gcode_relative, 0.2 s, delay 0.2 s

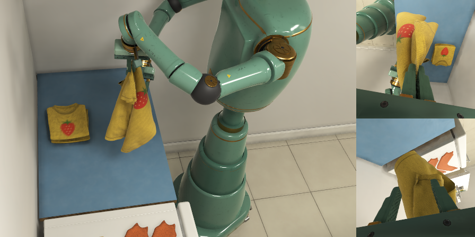R 440 -15 337, 27 70 -66, -93 36 0, 53. L 487 126 610, -4 -20 -98, 99 -17 0, 3. Base. Camera 676 1267 1620, -22 -65 -73, -97 21 10

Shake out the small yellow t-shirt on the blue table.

T1 G91 G1 X-15.3 Y-13.5 Z5.9 A2.7 B-1.4 C-1.4 S56.4
T2 G91 G1 X0.0 Y0.0 Z0.0 A0.0 B0.0 C0.0 S0.0
